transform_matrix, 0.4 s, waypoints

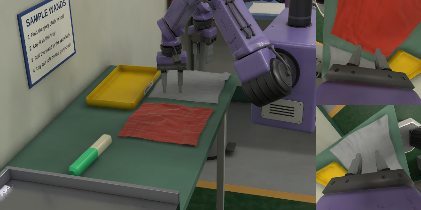R 447 -295 888, 0 -1 -100, -98 18 0, 40. L 444 -15 882, 0 1 -100, 91 41 0, 40. Base. Camera -203 1374 1559, 41 -80 -43, -90 -43 -4
right matrix: -0.184 -0.983 -0.002 0.447 -0.983 0.184 -0.007 -0.295 0.007 0.001 -1.000 0.888; gripper: 0.040
left matrix: -0.407 0.913 -0.004 0.444 0.913 0.407 0.009 -0.015 0.010 0.000 -1.000 0.882; gripper: 0.040
base: 0.000 0.000 0.000

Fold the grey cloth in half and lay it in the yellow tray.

right matrix: 0.146 -0.989 -0.004 0.477 -0.989 -0.146 -0.005 -0.331 0.004 0.005 -1.000 0.844
left matrix: -0.146 0.989 -0.001 0.449 0.989 0.146 -0.001 -0.117 0.000 -0.001 -1.000 0.844
